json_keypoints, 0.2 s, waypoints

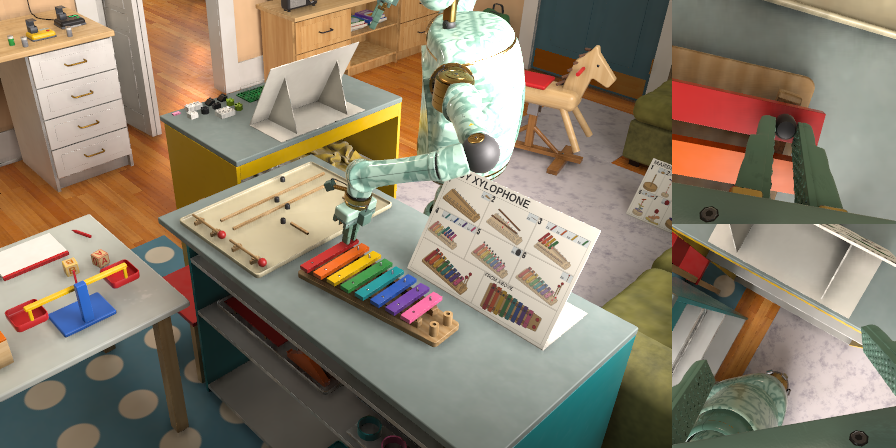R 327 -363 382, 41 -2 -91, -2 -100 1, 110. L 350 516 71, 15 -13 -98, -64 -77 0, 14. Base. Camera 258 2058 1127, 7 -83 -55, -100 -8 0
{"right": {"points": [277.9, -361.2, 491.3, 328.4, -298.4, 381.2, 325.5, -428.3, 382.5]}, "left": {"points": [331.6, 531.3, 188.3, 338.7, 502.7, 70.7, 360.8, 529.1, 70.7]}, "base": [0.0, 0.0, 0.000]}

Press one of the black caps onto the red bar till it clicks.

{"right": {"points": [277.4, -362.8, 491.9, 327.2, -298.7, 382.2, 325.7, -428.7, 382.6]}, "left": {"points": [331.0, 531.4, 177.3, 342.8, 508.3, 59.7, 355.7, 523.6, 59.7]}, "base": [-0.3, 0.3, 0.000]}
